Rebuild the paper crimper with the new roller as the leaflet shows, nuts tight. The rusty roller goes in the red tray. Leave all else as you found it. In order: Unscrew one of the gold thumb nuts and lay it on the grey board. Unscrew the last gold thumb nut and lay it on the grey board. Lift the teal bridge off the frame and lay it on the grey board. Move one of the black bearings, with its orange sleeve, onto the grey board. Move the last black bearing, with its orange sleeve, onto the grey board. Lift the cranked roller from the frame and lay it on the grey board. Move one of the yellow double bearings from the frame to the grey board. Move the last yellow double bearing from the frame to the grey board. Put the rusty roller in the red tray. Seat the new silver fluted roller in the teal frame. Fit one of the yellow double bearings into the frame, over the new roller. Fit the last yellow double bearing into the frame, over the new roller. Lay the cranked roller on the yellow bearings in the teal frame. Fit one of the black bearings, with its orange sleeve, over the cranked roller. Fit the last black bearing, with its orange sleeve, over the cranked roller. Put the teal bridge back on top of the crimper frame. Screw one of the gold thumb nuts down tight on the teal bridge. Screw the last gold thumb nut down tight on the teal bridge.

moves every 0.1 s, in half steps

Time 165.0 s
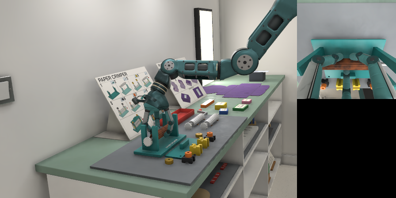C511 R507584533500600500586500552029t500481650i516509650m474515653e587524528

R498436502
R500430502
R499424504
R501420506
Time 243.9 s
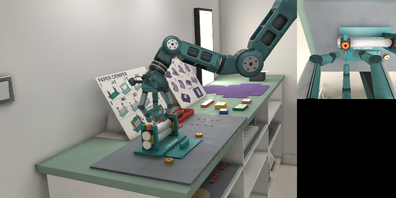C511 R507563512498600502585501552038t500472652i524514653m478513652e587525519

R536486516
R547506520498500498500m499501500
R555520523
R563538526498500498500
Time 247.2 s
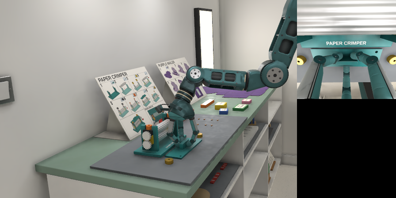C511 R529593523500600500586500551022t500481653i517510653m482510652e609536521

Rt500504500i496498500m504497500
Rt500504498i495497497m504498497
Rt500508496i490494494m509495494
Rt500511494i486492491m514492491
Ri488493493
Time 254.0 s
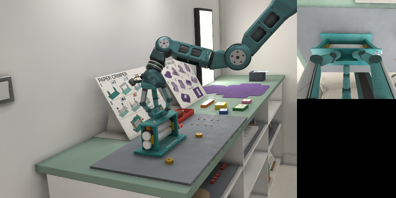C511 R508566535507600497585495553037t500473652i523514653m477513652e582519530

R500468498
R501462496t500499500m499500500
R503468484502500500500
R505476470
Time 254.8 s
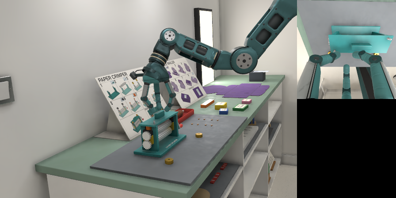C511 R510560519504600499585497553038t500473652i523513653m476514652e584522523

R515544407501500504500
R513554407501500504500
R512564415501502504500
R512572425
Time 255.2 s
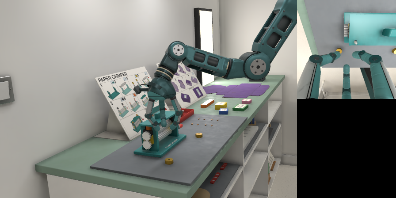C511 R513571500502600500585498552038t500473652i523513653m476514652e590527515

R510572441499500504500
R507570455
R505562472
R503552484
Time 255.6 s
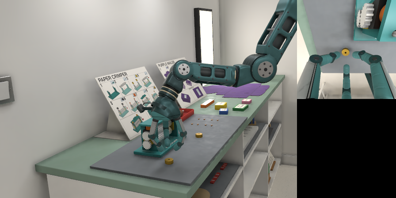C511 R514585492501600500585499553038t500473652i523513653m476514652e594529511

R501538494
R500526498
R500514500
hold
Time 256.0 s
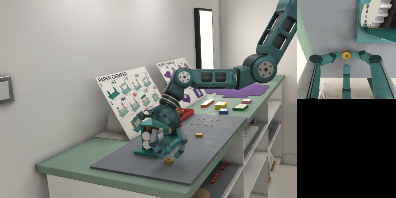C511 R514590491501600500585500553038t500473652i523513653m476514652e594529511

hold
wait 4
R500502500502502500500
R500506500
R500516500
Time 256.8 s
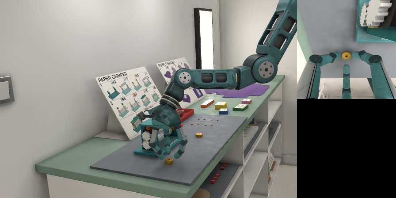C511 R514590491500600500585499552038t500473652i523513653m476514652e594529510

R500522500
R500520500
R500514500
R500508500
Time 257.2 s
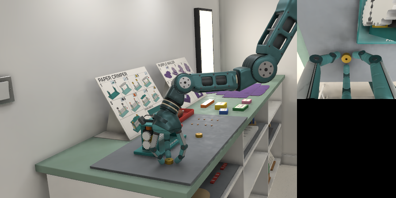C511 R514594491501600501585499552038t500473652i523513653m476514652e594529510

hold
hold
Rt500502500i497499500m502499500
Rt500508500i496497500m507496500
Rt500510500m506497500
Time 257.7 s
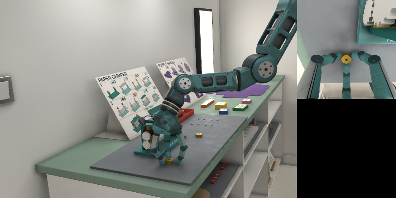C511 R514595491500600500585499552034t500475652i521512653m478513653e594529510

Rt500505500i495497500
Rt500499500i495497500m504498500
Rt500502499i498499499m503498499
Rt500507497i493496496m508496496
Rt500511495i489493493m512493493
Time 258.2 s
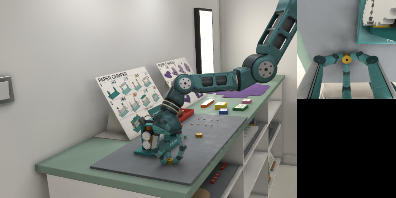C511 R514595491500600500585499552024t500480652i518510652m482510653e594529510

Rt500508497i491495495m510494495
hold
hold
R500488500i491495496m509495496
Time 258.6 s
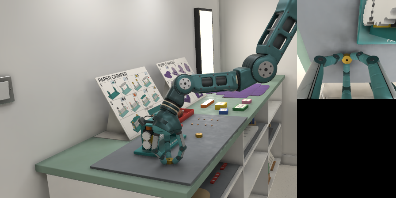C511 R514595491500600500585499552023t500481652i518510652m483510652e594529510

R500476500
R500462502500496500500
R499450506500492500500
R496442510500484500500
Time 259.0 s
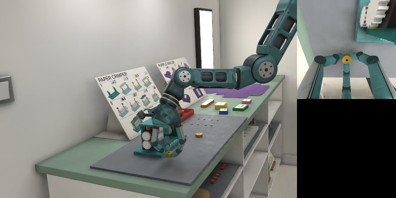C511 R514588492500600500584500554023t500482652i518510652m483510652e594529511

R494442513500478500500t500508497i490495496m511494495
R491444517500472500500t500509496i488494495m513494494
R491448519500468500500t500510496i487493494m514493493
R491452521500464500500m514493493
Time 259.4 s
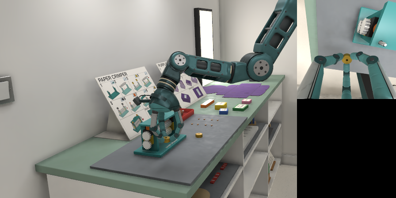C511 R513576495499600501572500569022t500482652i517510652m483510652e591527513

R490456523500462498500m514493493
R490460525500460498500i487494493m514493493
R490466525498460498500m514494493
R490470523498462500500i487494493m514494493
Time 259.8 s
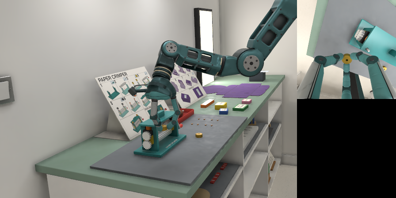C511 R511568500500600500550500586022t500482652i517510652m483510652e585523516

R490472523500462500500t500510495i487494494m514494493
R490474525500460500500i487494494m514494493
R490476523500460498500i487494494m514494493
R490478523500460498500t500509496i488495495m513495494
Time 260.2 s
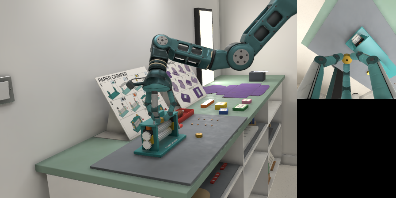C511 R509563505499600500524500597022t500482652i517510652m483510652e578518519

R490480523500460500500t500508497i490496496m512496495
R492482525500462500500t500507498i491497497m510497496
R492484525500464500500t500507497i491497496m510497496
R493486521500466498500i490497496m510497496
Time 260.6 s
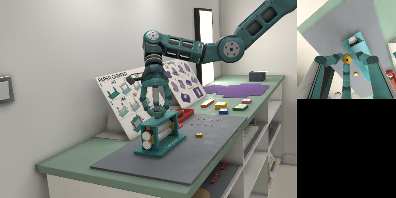C511 R507559510499600500497500600023t500482652i518510652m483510652e572511522

R493490517500468498500i490497496m510497496
R493492515500474500500i490497496m511497496
R494496513500480500500i490497496m511497496
R496500510500486500500i490497496m511497496
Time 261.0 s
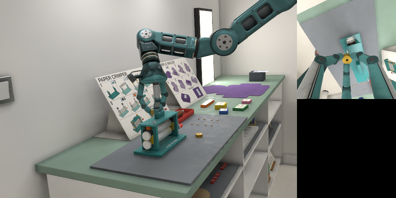C511 R505558513500600500478500597023t500482652i518510652m483510652e567505524

R499502506500490500500i490497496m511497495
Ri490497496m511497495
Ri490497496m511497495
Ri490497496m511497496
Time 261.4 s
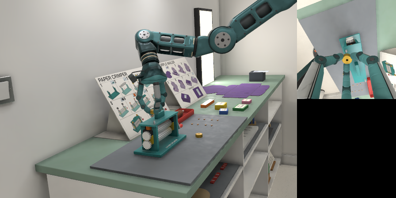C511 R505558514500600500473500596023t500482652i518510652m483510652e566504524

Ri490497496m511497496
Ri490497496m511497496
Ri490497496m511497495
Ri490497496m511497495
Ri490497496m511497495
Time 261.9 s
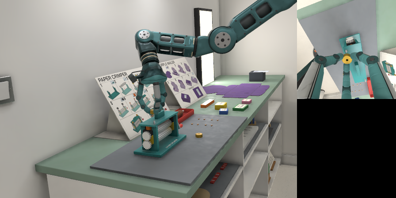C511 R505558514500600500473500596023t500482652i518510652m483510652e566504524

Ri490497496m511498495
Ri489497496m511498495
Ri489497496m511498496
R498506498t500506497i489497496m511498496
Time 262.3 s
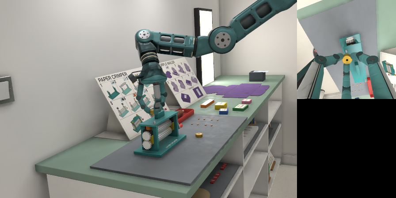C511 R505558514500600500473500596023t500482652i518510652m483510652e566504524

R498512498i489497496m511498496
R499518496i489497496m512498496
R499522496i490498496m512498496
R499520496i490498495m512498495
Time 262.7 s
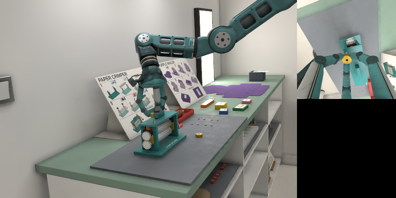C511 R505562513500600500473500596023t500482652i518510652m483510652e566504524

R499514496i489498495m512498495
R498506498i489498496m512498495
Ri489498496m512498495
Ri490498496m512498495
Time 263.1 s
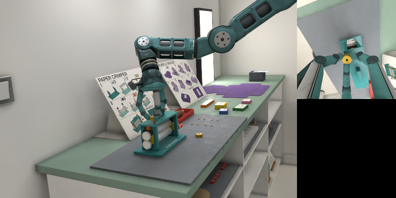C511 R505563512500600500473500596023t500482652i518510652m483510652e566503523

R500500500i489498496m512498495
Ri489498496m512498495
Ri489498496m512498495
Ri489498496m512498495
Ri489498496m512498495
Ri489498496m512498495
R500502502i489498496m512498495
R500506502500500498500i489498496m512498495
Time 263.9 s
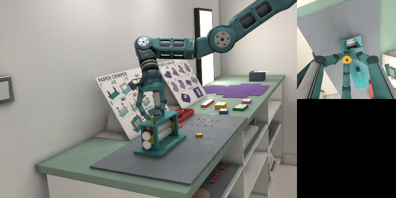C511 R505564512500600500473500596023t500482652i518510652m483510652e566503523

R500510500i489498496m512498495
R498510500i489498496m511498495
R500510500i489498496m511498495
R500506500i489498496m511498496
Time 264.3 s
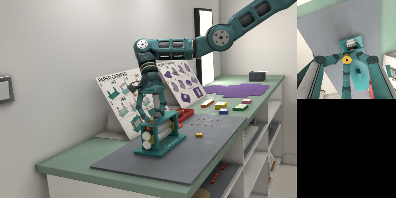C511 R504566512501600500473500596023t500482652i518510652m483510652e565502523

R502504500t500507497i489498496m512498496
Ri488498496m512498496
Ri489498496m512498495
R500502500i489498496m511498495
Ri489498496m511498496
Ri488497496m512498496
Rt500509496i487497494m514497494
Rt500506497i490498496m510498496
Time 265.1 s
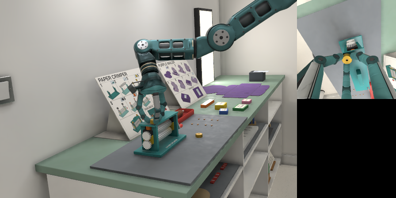C511 R504566512500600500473500596022t500482652i517510652m483510652e565502523

R498502500500508500500i492499497m510499496
R498502500500546500500t500505498i493499498m509499497
R498502500500588500500t500507497i489498496m512497495
R500500500500610502500t500509496i487497495m514496494
